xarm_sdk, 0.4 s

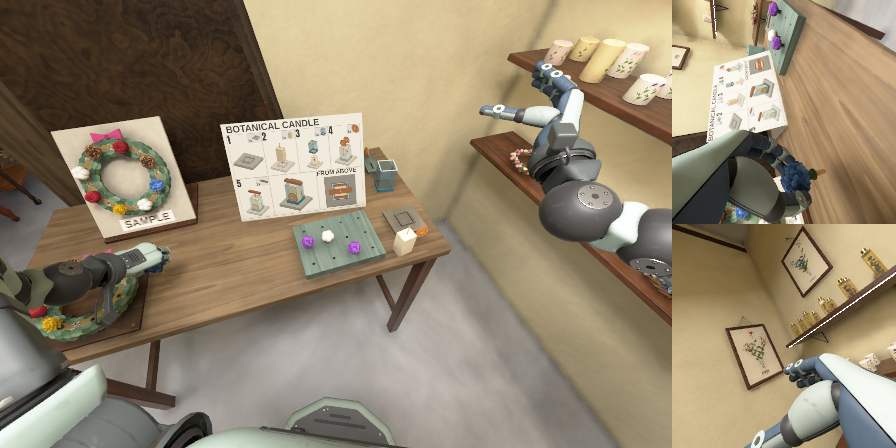R 554 -206 498, 80 60 0, 55 -74 39, 81, tips 13 -10 103, 18 89 104, 3 90 105, -11 90 102. L 402 479 123, 33 41 -85, -78 62 -1, 29, tips 13 -16 104, 20 -58 105, 6 -57 106, -8 -36 46. Base. Camera 129 9 673, 63 7 -77, 11 -99 0
right.set_servo_cartesian([553.6, -205.8, 498.1, 89.4, -67.3, 127.2])
right.set_gripper_position(850)
right.move_thumb(12.5, -10.3, 103.3)
right.move_index(17.8, 89.0, 104.3)
right.move_middle(3.3, 89.6, 105.3)
right.move_ring(-10.6, 89.9, 102.2)
left.set_servo_cartesian([402.1, 478.8, 123.2, -179.5, 31.9, -128.2])
left.set_gripper_position(301)
left.move_thumb(13.0, -16.5, 104.5)
left.move_index(20.2, -58.0, 105.2)
left.move_middle(5.7, -57.3, 105.7)
left.move_ring(-8.4, -36.0, 46.5)
base.move(0.0, 0.0, 0.0)

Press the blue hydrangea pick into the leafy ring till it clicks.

right.set_servo_cartesian([553.6, -205.7, 498.1, 89.3, -67.3, 127.3])
left.set_servo_cartesian([359.9, 565.6, 116.9, -179.8, 31.9, -116.5])
left.set_gripper_position(148)
left.move_thumb(13.7, -34.5, 100.6)
left.move_index(18.7, -48.5, 103.5)
left.move_middle(5.2, -48.5, 102.5)
left.move_ring(-8.3, -35.5, 46.8)
